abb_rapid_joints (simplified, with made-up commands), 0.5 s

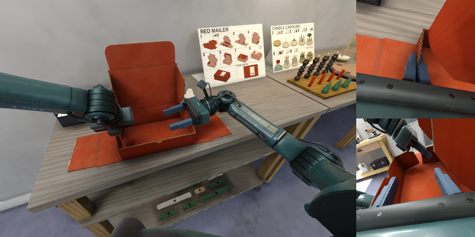R joints 40 39 -36 84 -51 71 -73, 494 -105 78, -3 99 -15, 100 3 -5, 75. L joints 116 18 -126 104 -110 56 -84, 537 64 46, 57 0 -82, 0 -100 0, 3. Torso joints 270. Base. Camera 110 -23 408, 74 -21 -64, -28 -96 0
T_ROB_R: MoveAbsJ [40.5,39.1,-36.4,84.3,-51.4,70.6,-72.7], v10, fine, tool0;
T_ROB_R: g_MoveTo 74.9;
T_ROB_L: MoveAbsJ [115.9,17.5,-126.3,104.2,-110.5,55.5,-84.2], v10, fine, tool0;
T_ROB_L: g_MoveTo 2.9;
Set_torso [270.4];
Set_base [0.0,0.0,0.0];

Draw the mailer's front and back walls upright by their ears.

T_ROB_R: MoveAbsJ [40.7,36.8,-36.5,80.8,-52.4,71.1,-77.0], v30, fine, tool0;
T_ROB_R: g_MoveTo 49.3;
T_ROB_L: MoveAbsJ [115.3,17.4,-126.4,103.2,-109.2,55.1,-85.6], v10, fine, tool0;
T_ROB_L: g_MoveTo 5.4;
Set_base [0.2,-0.1,0.0];
